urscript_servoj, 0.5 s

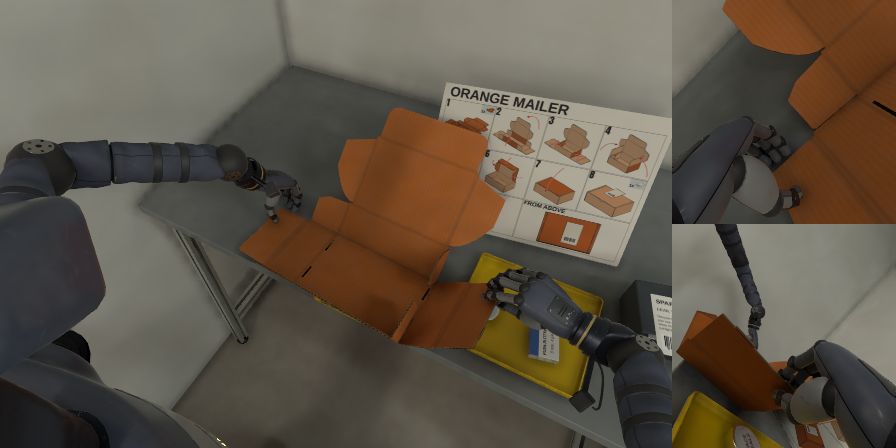R joints 53 49 -73 61 -9 70 58, 571 -215 955, 23 75 -62, -2 64 77, 0, tips 17 44 122, 23 56 125, 3 55 124, -12 55 122, -28 54 110. L joints 82 50 -109 83 73 -37 33, 610 285 878, -12 -3 -99, -97 21 12, 39, tips 15 -20 124, 21 -74 126, 4 -74 125, -13 -75 122, -28 -77 109. Torso joints 751. Base. Camera 111 -223 1675, 51 37 -78, 51 -86 -7
servoj([0.9239, 0.8609, -1.2730, 1.0565, -0.1582, 1.2230, 1.0179]) # right
rq_move(255) # right
set_thumb([0.017, 0.044, 0.122]) # right
set_index([0.023, 0.056, 0.125]) # right
set_middle([0.003, 0.055, 0.124]) # right
set_ring([-0.012, 0.055, 0.122]) # right
set_little([-0.028, 0.054, 0.110]) # right
servoj([1.4327, 0.8774, -1.8946, 1.4483, 1.2738, -0.6391, 0.5730]) # left
rq_move(151) # left
set_thumb([0.015, -0.020, 0.124]) # left
set_index([0.021, -0.074, 0.126]) # left
set_middle([0.004, -0.074, 0.125]) # left
set_ring([-0.013, -0.075, 0.122]) # left
set_little([-0.028, -0.077, 0.109]) # left
set_torso([0.751])
set_base([0.000, 0.000, 0.0000])

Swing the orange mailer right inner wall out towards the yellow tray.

servoj([0.9218, 0.8555, -1.2740, 1.0474, -0.1593, 1.2258, 1.0143]) # right
set_thumb([0.017, 0.070, 0.108]) # right
set_index([0.019, 0.036, 0.115]) # right
set_middle([0.005, 0.046, 0.120]) # right
set_ring([-0.012, 0.052, 0.120]) # right
servoj([1.4179, 0.9410, -1.8965, 1.5786, 1.1237, -0.6694, 0.7544]) # left
set_middle([0.005, -0.075, 0.125]) # left
set_ring([-0.013, -0.076, 0.122]) # left
set_little([-0.028, -0.078, 0.109]) # left
set_torso([0.755])
set_base([0.000, 0.000, 0.0003])
